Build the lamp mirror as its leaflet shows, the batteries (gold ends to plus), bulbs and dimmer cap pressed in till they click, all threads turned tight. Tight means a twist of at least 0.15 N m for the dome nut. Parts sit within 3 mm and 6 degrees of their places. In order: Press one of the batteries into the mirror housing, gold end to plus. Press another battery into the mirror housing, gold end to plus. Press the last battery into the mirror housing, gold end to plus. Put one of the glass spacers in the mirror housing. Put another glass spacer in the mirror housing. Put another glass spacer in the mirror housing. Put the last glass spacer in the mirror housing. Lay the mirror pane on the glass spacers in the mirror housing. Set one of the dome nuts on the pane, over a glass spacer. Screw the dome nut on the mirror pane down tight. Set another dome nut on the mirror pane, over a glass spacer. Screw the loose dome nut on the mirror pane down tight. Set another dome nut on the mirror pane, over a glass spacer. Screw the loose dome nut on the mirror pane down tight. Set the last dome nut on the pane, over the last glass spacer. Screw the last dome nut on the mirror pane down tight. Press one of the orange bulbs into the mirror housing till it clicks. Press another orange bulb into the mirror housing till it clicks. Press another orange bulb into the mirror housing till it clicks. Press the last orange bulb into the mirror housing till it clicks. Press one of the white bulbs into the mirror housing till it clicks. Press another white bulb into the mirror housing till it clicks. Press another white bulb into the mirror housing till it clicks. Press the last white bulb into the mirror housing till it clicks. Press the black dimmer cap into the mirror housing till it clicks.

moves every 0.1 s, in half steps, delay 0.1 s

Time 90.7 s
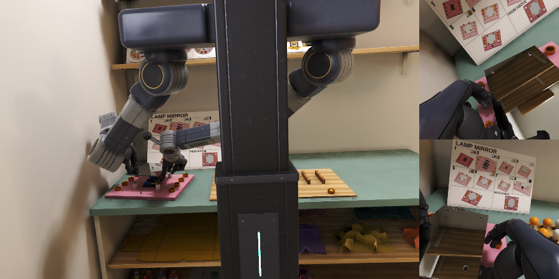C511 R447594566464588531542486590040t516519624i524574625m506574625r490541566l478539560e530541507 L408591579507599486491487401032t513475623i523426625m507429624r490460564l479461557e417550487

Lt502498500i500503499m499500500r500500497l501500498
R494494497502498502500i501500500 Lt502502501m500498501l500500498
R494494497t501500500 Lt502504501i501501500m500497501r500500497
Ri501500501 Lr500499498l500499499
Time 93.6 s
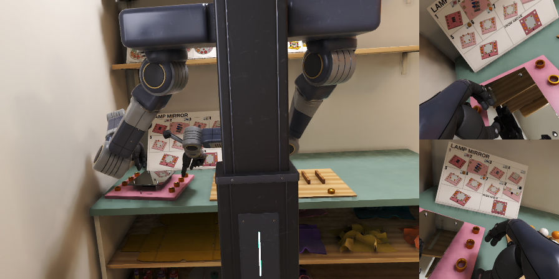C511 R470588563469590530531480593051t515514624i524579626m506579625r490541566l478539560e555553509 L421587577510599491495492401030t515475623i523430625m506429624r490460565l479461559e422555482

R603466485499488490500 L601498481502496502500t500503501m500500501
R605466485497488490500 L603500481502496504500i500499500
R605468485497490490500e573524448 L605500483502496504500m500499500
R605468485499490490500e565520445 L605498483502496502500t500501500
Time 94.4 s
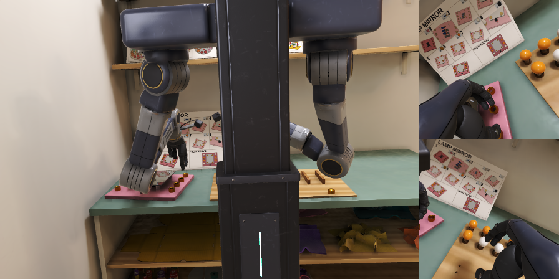C511 R516574557478595523513480597050t515514624i524579626m506579625r490541566l478539560e587566486 L466586571506600496502496400034t515478624i524429625m506429625r490460566l479461560e440566479

R603468485497490490500e526506441 L603500481502496504500
R603468485497488488500e531500452 L601500483502496502500
R603468485497488488500e541494466 L601500483502496502500
R603468485499490490500e549486473 L601500481502496504500
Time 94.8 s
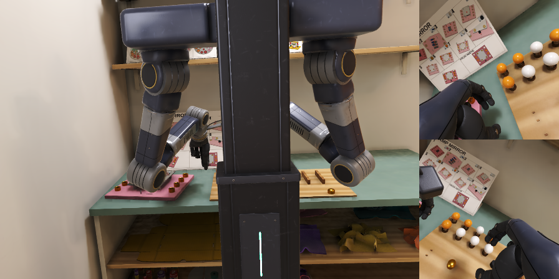C511 R538567554483597519503481598050t515514624i524579626m506579625r490541566l478539560e593567473 L489586567503600498505497400034t515478624i524429625m506428625r490460566l479461560e445566484

R603468483499490490500 L603500481502496504500
R605468483497490490500 L603504483502496502500
R603468483497490490500 L597512482502496502500e541482562
R601466485497490490500 L571524487e532488539
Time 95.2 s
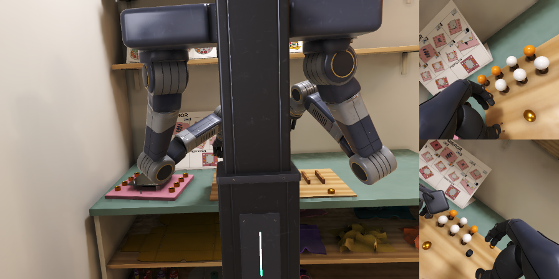C511 R561560551488598517493482598050t515514624i524579626m506579625r490541566l478539560e604563466 L511587564501600499508499400034t515478624i524429625m506428625r490460566l479461560e451563498

R601466485497490490500 L541532490e519496512
R599466484497490490500 L517522494
R595466484497490492500 L504508496
R587470487499492494500 L498500498
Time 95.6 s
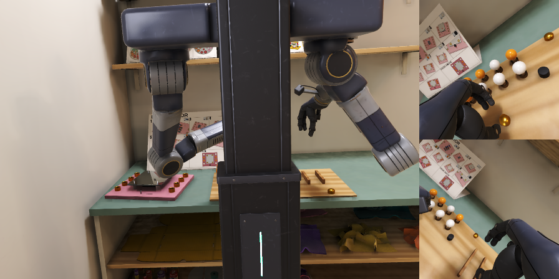C511 R587552548495599515483485597050t515514624i524579626m506579625r490541566l478539560e618554460 L522593562500600500510500400034t515478624i524429625m506428625r490460566l479461560e455562503

R575476488500494496500e532470479
R543486491e521480488
hold
hold
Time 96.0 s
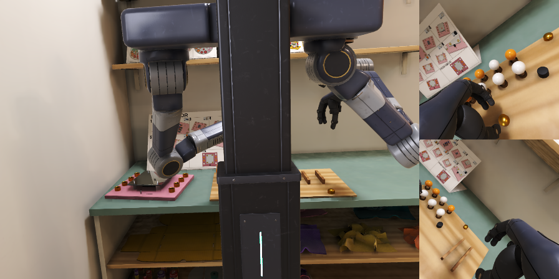C511 R601548546497599514479486597050t515514624i524579626m506579625r490541566l478539560e622550457 L522593562500600500509500400034t515478624i524429625m506428625r490460566l479461560e455562503

R496498498
hold
hold
L498520498
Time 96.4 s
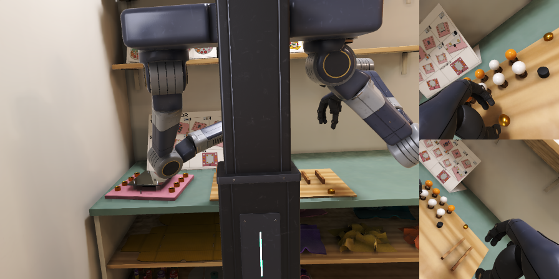C511 R600547546497599514480486597050t515514624i524579626m506579625r490541566l478539560e622550457 L522593562500600500509500400034t515478624i524429625m506428625r490460566l479461560e455562503

L498540498500498500500
L498546496
L498544496t500496500i500503500m500504500
L498534498t500495500i500504500m500505500
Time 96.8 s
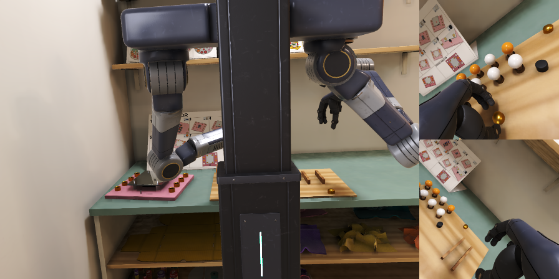C511 R600547546497599514480486597050t515514624i524579626m506579625r490541566l478539560e622550457 L522601562500600500510500401034t515478624i524429625m506429625r490460566l479461560e455563500

L498522498m500505500
L498512498t500496500i500504500m500505500
Lt500496500i500504500m500505500
Lt500496500m500505500
